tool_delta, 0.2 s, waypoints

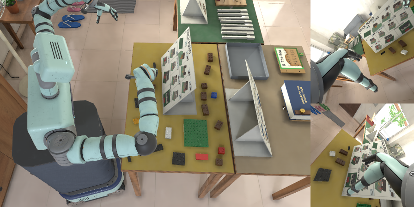R -22 989 720, 0 100 -1, 38 1 93, 81, tips 13 -10 103, 18 89 104, 3 90 105. L -253 893 1049, 0 100 0, -97 0 -25, 81, tips 13 10 103, 18 -89 104, 3 -90 105. Base. Camera 2014, 0 86 52, 100 0 0

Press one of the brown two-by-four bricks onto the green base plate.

R500500500500500500500t500500500i500500500m500500500 L500500500 B526495562
